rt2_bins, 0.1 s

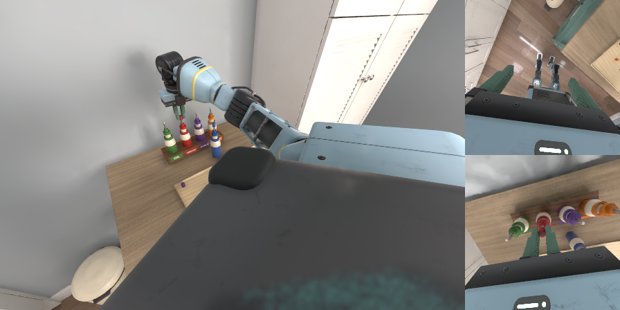R 604 -510 1077, 14 -7 -99, -41 -91 1, 14. L 340 132 1275, 0 0 -100, 0 -100 0, 110. Base. Head -60 42. Camera 91 -72 1420, 37 -64 -67, -87 -50 0

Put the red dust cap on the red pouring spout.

0 129 128 125 128 129 128 254 128 128 128 128 128 128 0 128 128 128 128 128
